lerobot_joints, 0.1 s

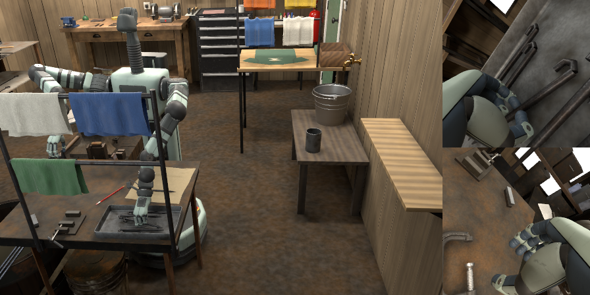R joints 136 63 44 137 60 23 -24, 426 -263 885, -1 0 -100, 100 -1 -1, 39, tips 12 13 104, 18 65 105, 3 65 105, -11 65 102. L joints 96 22 38 69 26 11 -30, 645 227 721, -1 0 -100, -100 -9 1, 0, tips 15 -30 90, 16 -48 91, 6 -37 58, -8 -34 52. Torso joints 661. Base. Camera 1741 892 1724, -85 -24 -47, -25 97 -4
{"right_j1.pos": 135.7, "right_j2.pos": 63.4, "right_j3.pos": 44.3, "right_j4.pos": 137.0, "right_j5.pos": 59.6, "right_j6.pos": 23.5, "right_j7.pos": -24.2, "right_grip.pos": 49, "right_thumb_x.pos": 12.0, "right_thumb_y.pos": 13.3, "right_thumb_z.pos": 104.3, "right_index_x.pos": 17.9, "right_index_y.pos": 65.4, "right_index_z.pos": 105.0, "right_middle_x.pos": 2.8, "right_middle_y.pos": 65.3, "right_middle_z.pos": 105.2, "right_ring_x.pos": -11.0, "right_ring_y.pos": 65.5, "right_ring_z.pos": 101.9, "left_j1.pos": 96.1, "left_j2.pos": 22.0, "left_j3.pos": 38.4, "left_j4.pos": 68.7, "left_j5.pos": 25.7, "left_j6.pos": 10.6, "left_j7.pos": -30.0, "left_grip.pos": 0, "left_thumb_x.pos": 14.7, "left_thumb_y.pos": -29.8, "left_thumb_z.pos": 89.6, "left_index_x.pos": 15.5, "left_index_y.pos": -47.6, "left_index_z.pos": 90.7, "left_middle_x.pos": 5.6, "left_middle_y.pos": -36.8, "left_middle_z.pos": 57.9, "left_ring_x.pos": -8.2, "left_ring_y.pos": -33.9, "left_ring_z.pos": 51.8, "t1.pos": 661.3, "forward.pos": 0.0, "left.pos": 0.0, "turn_left.pos": 0.0}

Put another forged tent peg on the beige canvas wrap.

{"right_j1.pos": 135.7, "right_j2.pos": 63.4, "right_j3.pos": 44.3, "right_j4.pos": 137.0, "right_j5.pos": 59.6, "right_j6.pos": 23.5, "right_j7.pos": -24.2, "right_grip.pos": 49, "right_thumb_x.pos": 12.1, "right_thumb_y.pos": 13.1, "right_thumb_z.pos": 104.3, "right_index_x.pos": 17.9, "right_index_y.pos": 64.8, "right_index_z.pos": 105.0, "right_middle_x.pos": 2.9, "right_middle_y.pos": 65.1, "right_middle_z.pos": 104.5, "right_ring_x.pos": -10.9, "right_ring_y.pos": 65.7, "right_ring_z.pos": 101.9, "left_j1.pos": 96.1, "left_j2.pos": 22.0, "left_j3.pos": 38.5, "left_j4.pos": 68.8, "left_j5.pos": 25.8, "left_j6.pos": 10.5, "left_j7.pos": -29.9, "left_grip.pos": 0, "left_thumb_x.pos": 15.2, "left_thumb_y.pos": -32.3, "left_thumb_z.pos": 88.1, "left_index_x.pos": 15.4, "left_index_y.pos": -46.3, "left_index_z.pos": 90.3, "left_middle_x.pos": 5.6, "left_middle_y.pos": -36.8, "left_middle_z.pos": 55.1, "left_ring_x.pos": -8.2, "left_ring_y.pos": -33.9, "left_ring_z.pos": 49.8, "t1.pos": 661.2, "forward.pos": -0.1, "left.pos": 0.0, "turn_left.pos": 0.0}
